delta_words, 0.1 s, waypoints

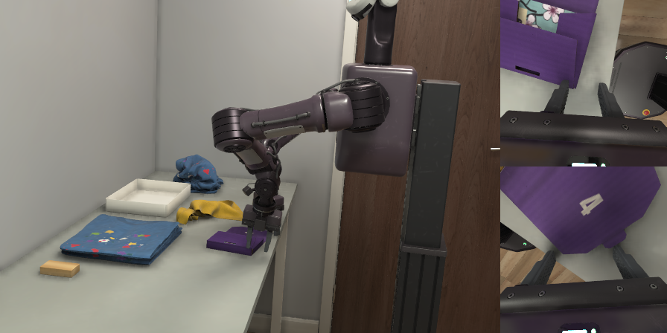R 93 623 1887, 3 100 0, -62 2 79, 87. L 55 602 1652, -8 97 21, 98 11 -15, 44. Base. Camera 636, 1 21 98, 100 -5 0

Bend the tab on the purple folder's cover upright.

R left 3 up 4 near 4 tipnear 2 cw 1 tipright 1 close 1 L right 1 down 6 near 1 tipright 1 close 1 B500501500
